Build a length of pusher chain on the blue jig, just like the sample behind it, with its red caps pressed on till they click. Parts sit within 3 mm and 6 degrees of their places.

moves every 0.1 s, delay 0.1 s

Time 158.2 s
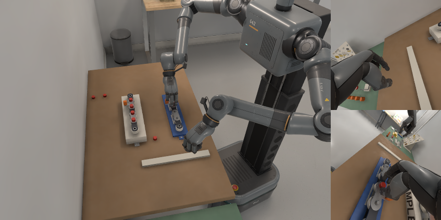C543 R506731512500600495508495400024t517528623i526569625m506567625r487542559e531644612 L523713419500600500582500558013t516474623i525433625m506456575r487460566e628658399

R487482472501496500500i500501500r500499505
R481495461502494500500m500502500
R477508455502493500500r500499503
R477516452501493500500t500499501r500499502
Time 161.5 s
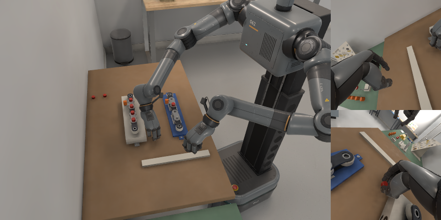C543 R483741463500600500533500406011t517535622i525563624m506562624r487540560e520661552 L523713419500600500582500558013t516474623i525433625m506456575r487460566e628658399

R512479541t502516495i499490497m500493497
R515482547t503519493i499489496m500491496
R516483549t503521492i499488496m500490496r500501499
R516483549t503522490i499487495m500489495
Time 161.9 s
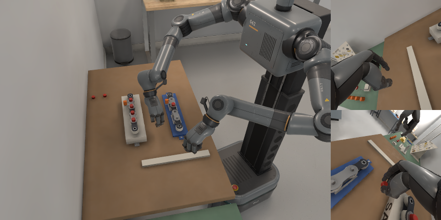C543 R487732479499600500533500406011t517535622i525563624m506562624r487541558e517655575 L523713419500600500582500558013t516474623i525433625m506456575r487460566e628658399

R515484549m500490495r500501499e509479549
R515485549t503522491
R515491550
R515497550
